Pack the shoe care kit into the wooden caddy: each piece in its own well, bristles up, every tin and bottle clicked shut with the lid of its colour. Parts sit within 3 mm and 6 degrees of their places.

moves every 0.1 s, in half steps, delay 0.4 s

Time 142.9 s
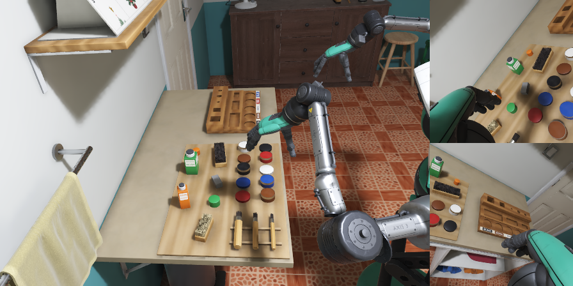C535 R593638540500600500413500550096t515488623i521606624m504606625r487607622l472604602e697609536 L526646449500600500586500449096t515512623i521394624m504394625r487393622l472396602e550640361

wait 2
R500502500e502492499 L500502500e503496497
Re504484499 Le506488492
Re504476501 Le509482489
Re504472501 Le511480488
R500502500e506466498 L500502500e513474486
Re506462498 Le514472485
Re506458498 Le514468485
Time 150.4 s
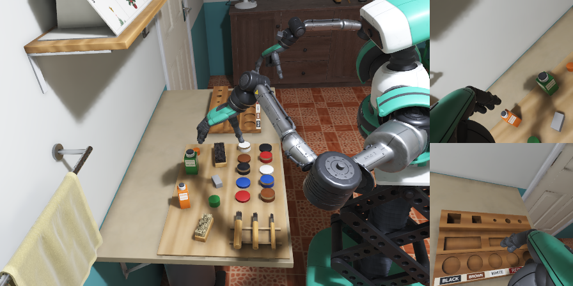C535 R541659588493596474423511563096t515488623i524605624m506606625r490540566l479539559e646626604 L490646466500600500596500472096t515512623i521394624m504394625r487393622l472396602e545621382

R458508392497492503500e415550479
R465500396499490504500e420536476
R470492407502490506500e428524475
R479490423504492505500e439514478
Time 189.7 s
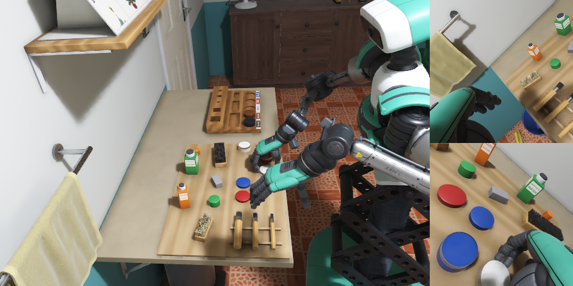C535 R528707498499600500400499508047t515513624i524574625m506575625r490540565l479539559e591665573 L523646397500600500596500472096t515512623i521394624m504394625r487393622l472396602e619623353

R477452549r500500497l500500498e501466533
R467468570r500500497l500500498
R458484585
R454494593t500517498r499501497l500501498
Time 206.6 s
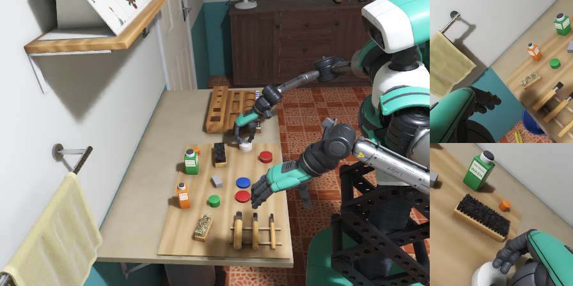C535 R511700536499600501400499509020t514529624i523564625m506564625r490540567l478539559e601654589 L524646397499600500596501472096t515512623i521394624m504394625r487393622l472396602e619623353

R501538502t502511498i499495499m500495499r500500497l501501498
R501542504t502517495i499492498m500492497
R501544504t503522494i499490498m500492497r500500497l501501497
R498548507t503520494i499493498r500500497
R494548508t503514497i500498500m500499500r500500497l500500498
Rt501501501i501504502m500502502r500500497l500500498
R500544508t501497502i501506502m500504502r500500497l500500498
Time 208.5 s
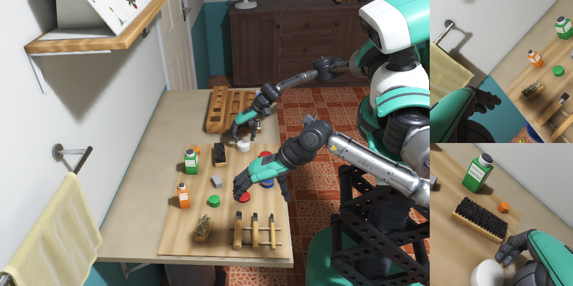C535 R511695536501600501400501506059t515509625i524583626m506583626r490540564l478540557e601651590 L510648408495600496595503468096t515512623i521394624m504394625r487393622l472396602e597621352

R498454501500462500500l501499501 L446522593491506511500
R498452501498462501500 L467528599489508514500
R498454499498462499500l500499501 L486532600488512516500e429510548
R498454499499464498500 L503532589483516520500e445508541
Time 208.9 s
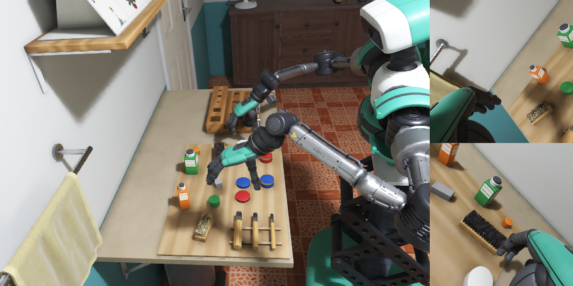C535 R510685535500600502402501480064t515507624i524586626m506586625r490540566l478540558e601647593 L493650425488599489593507463096t515512623i521394624m504394625r487393622l472396602e574622359

R498458499500466500500 L515528573480518523500e462510532
R498466501500472500500 L526528565478518525500e467514529
R498474501500480500500 L534530565476520526500
R500490500 L544536572476520526500
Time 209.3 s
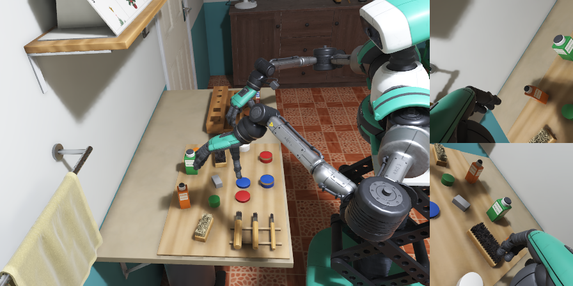C535 R510675535500600501411501453064t515507624i524586625m506586625r490540566l479539559e599643593 L487656445478596482589512456096t515512623i521394624m504394625r487393622l472396602e558624368

L550538579476520526500
R500500500500500500500 L558542585476518524500
L561544586478518523500e449530582
L562546588478520523500e452530593
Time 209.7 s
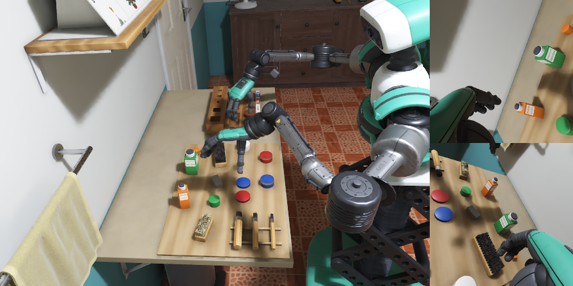C535 R509669535500600501421501438064t515507624i524586625m506586625r490540566l478539559e597641593 L492662459458586471579519441096t515512623i521394624m504394625r487393622l472396602e551628376

L561546586476520526500e459534602
L561546586476518526500e466534610
L559544587476518524500e475532614
L561546586476520524500e486532615
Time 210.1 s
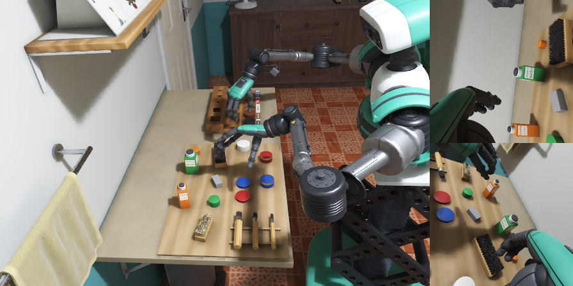C535 R509669535500600501422501438064t515507624i524586625m506586625r490540566l478539559e597641593 L504671477439571465566522428096t515512623i521394624m504394625r487393622l472396602e540635393

L558544583478520523500e496530612
L550538571478520523500e503520595
L540530557478518523500e508516575
L530526554481516520500e515530558
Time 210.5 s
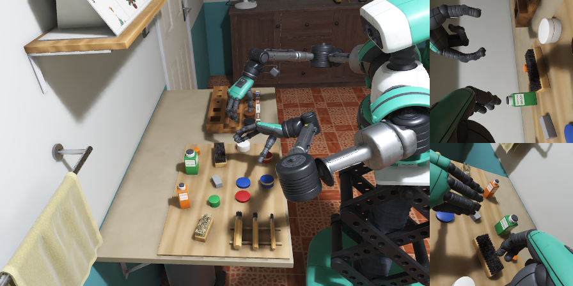C535 R509669535500600501422501438064t515507624i524586625m506586625r490540566l478539559e597641592 L516680495423552464552519416096t515512623i521394624m504394625r487393622l472396602e535642417

L524528562486512515500e524552547
L516526575492508509500e536568544
L505522586e542558550
L491518588
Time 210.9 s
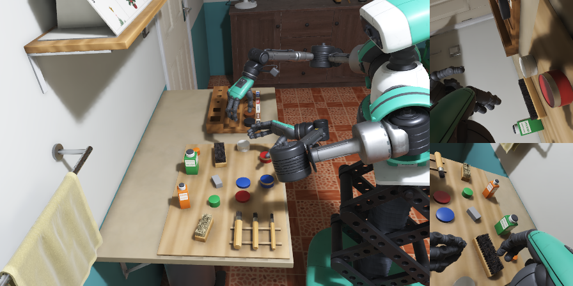C535 R509669535500600501422501438064t515507624i524586625m506586625r490540566l478539559e597641592 L525686510411531468537512408096t515512623i521394624m504394625r487393622l472396602e536647435

L479512585
L477510569e523514543
L480504552e522518527
L487502527e514514511
